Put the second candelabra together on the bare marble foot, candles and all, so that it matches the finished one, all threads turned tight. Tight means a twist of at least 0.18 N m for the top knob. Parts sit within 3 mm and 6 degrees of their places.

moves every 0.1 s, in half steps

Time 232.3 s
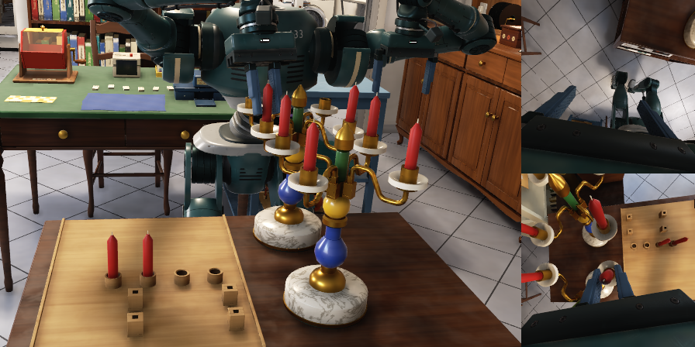C521 R507570493517591463406503466028e432530546 L585577585500600500402500483110e638548632

hold
hold
hold
R495494511500500500503
R488488525
R477486540
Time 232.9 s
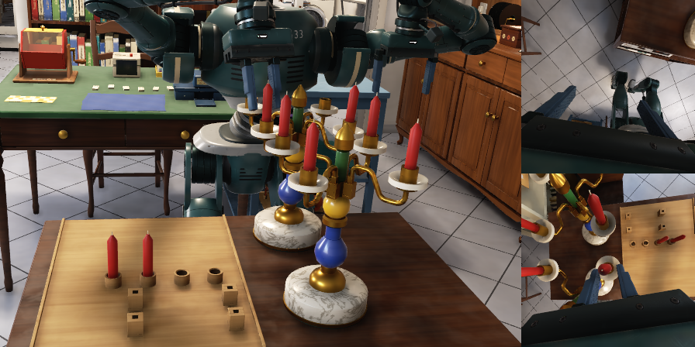C521 R506568496517591463406503466031e430530547 L585577585500600500402500483110e638548632

R465490548
R447512536
R433540515498500501500
R421562494
R417570482
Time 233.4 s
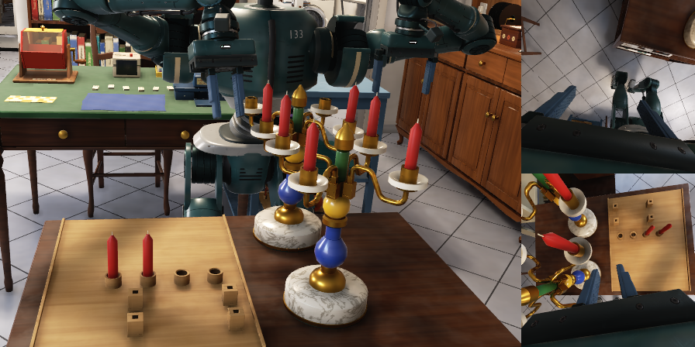C521 R489577501517591462406503466031e414534552 L585577585500600500402500483110e638548632

R419572471498500501500e442538521
R424574460
R430574448
R436572439499500503500
R445570431
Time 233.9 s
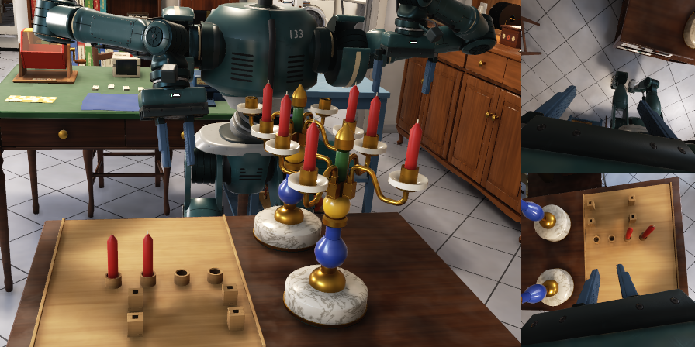C521 R469597488515591461406501465031e402545556 L584577585500600500402500483110e638548632

R451566425
R459560424
R466552426497500499500
R477538445
R487522467
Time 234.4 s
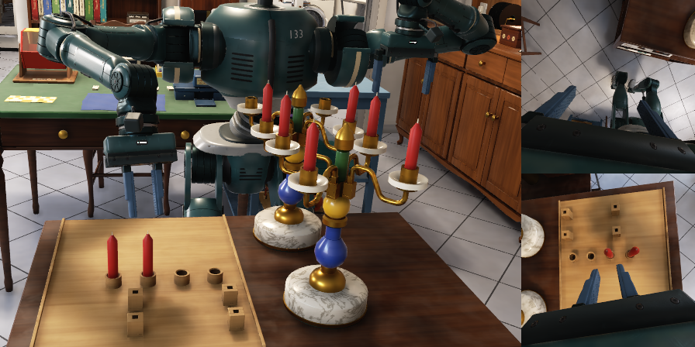C521 R460611471515591461406501465031e405553552 L585577585500600500402500483110e638548632

R496508483
hold
hold
hold
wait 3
R502508496
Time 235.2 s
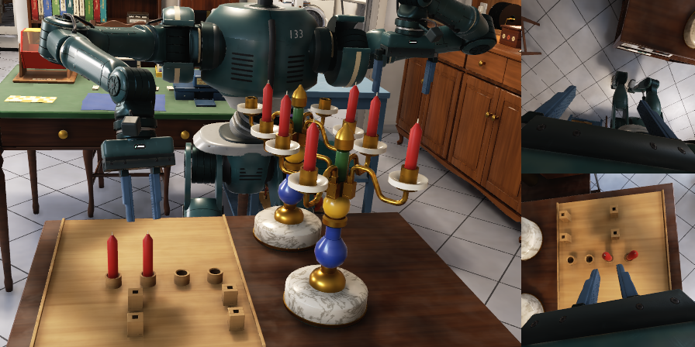C521 R459611470515591460406500465031e406554551 L585577585500600500402500483110e638548632

R503518491
R506536481
R511548473
R512552472
R509546474e531516478
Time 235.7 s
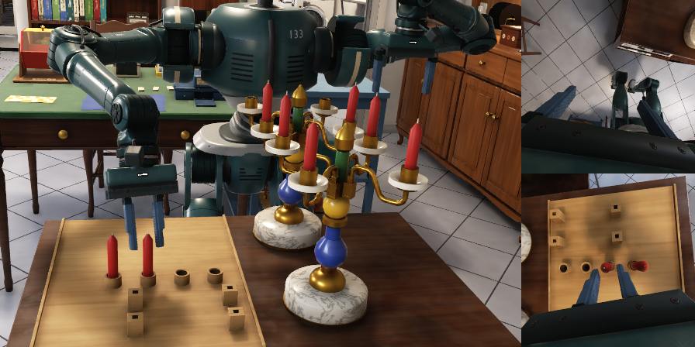C521 R462622464515591461406500465031e411559547 L585577585500600500402500483110e638548632

R506534481
R505522489
R501510494
R501502497
hold
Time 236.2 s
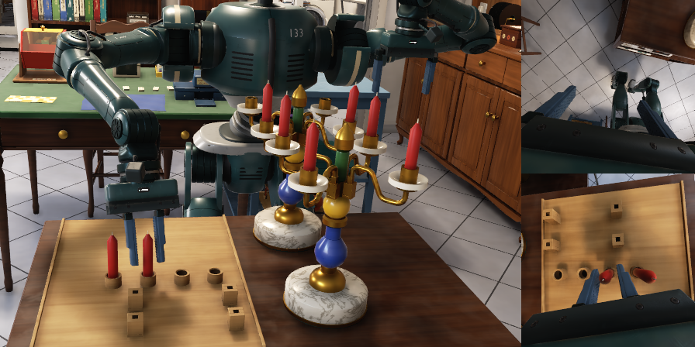C521 R462626462515591460406500465031e414560545 L585577585500600500402500483110e639547632

R501500502500500500469
hold
hold
hold
hold
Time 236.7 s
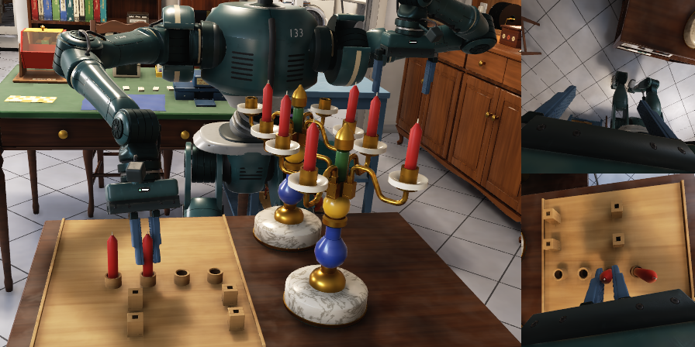C521 R463626462515591460406500465015e414560545 L585577585500600500402500483110e639547632

hold
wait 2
R500488500
R500472500
R500450500
R501434502
